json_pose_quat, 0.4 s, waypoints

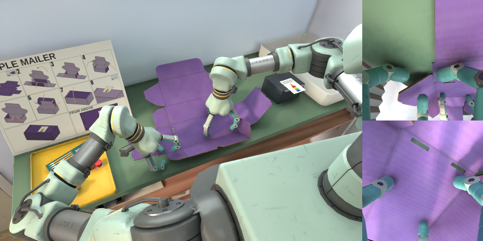R 486 -51 16, 0 0 -100, -100 -8 0, 100, tips 0 -57 146, 51 30 145, -49 31 145. L 400 153 14, -4 -58 -82, 90 34 -29, 44, tips 0 31 132, 26 -15 132, -26 -15 132. Base. Camera -54 230 665, 67 -18 -73, -26 -97 0
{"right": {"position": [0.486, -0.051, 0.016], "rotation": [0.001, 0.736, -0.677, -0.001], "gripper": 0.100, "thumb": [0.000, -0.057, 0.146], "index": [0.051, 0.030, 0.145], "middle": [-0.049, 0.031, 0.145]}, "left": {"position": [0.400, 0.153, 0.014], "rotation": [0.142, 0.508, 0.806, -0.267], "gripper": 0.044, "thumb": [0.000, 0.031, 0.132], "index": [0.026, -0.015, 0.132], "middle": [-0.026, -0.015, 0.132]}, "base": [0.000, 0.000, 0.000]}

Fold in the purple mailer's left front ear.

{"right": {"position": [0.485, -0.052, 0.001], "rotation": [0.000, 0.737, -0.676, 0.000], "gripper": 0.085, "thumb": [0.000, -0.056, 0.146], "index": [0.047, 0.027, 0.147], "middle": [-0.046, 0.027, 0.146]}, "left": {"position": [0.412, 0.123, 0.025], "rotation": [0.140, 0.508, 0.806, -0.268], "thumb": [0.000, 0.031, 0.133]}}
